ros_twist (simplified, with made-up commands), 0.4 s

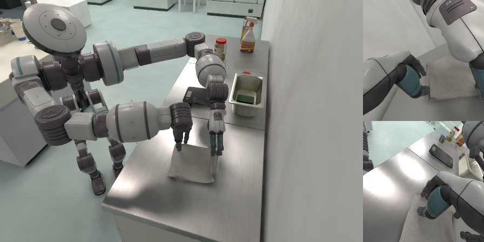R 673 335 34, 9 -9 -99, -73 67 -13, 36, tips 21 30 153, 30 86 154, 6 86 154. L 784 439 53, 28 -15 -95, -85 42 -32, 36, tips 21 -30 153, 30 -86 154, 6 -87 154. Camera 1319 -6 805, -67 35 -66, 47 88 0

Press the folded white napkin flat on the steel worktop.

right_twist: {linear: {x: -0.003, y: 0.004, z: -0.020}, angular: {x: 0.00, y: 0.00, z: 0.00}}
right_gripper: {position: 0.036}
right_thumb: {thumb_x: 0.000, thumb_y: 0.000, thumb_z: 0.000}
right_index: {index_x: 0.000, index_y: 0.000, index_z: 0.000}
right_middle: {middle_x: 0.000, middle_y: 0.000, middle_z: 0.000}
left_twist: {linear: {x: 0.003, y: 0.009, z: -0.042}, angular: {x: 0.00, y: 0.00, z: 0.00}}
left_gripper: {position: 0.036}
left_thumb: {thumb_x: 0.000, thumb_y: 0.000, thumb_z: 0.000}
left_index: {index_x: 0.000, index_y: 0.000, index_z: 0.000}
left_middle: {middle_x: 0.000, middle_y: 0.000, middle_z: 0.000}
